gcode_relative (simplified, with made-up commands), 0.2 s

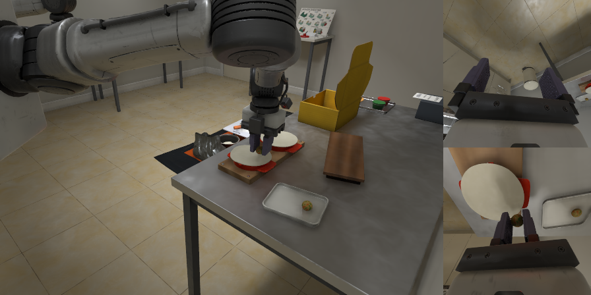R 184 -626 88, -1 0 -100, -49 -87 0, 22. L 447 -35 237, 0 0 -100, 0 -100 0, 94. Base. Camera -488 -551 442, 88 3 -47, 5 -100 1

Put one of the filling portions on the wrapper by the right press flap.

T1 G91 G1 X28.5 Y15.3 Z-11.7 A0.0 B0.0 C0.0 S20.5
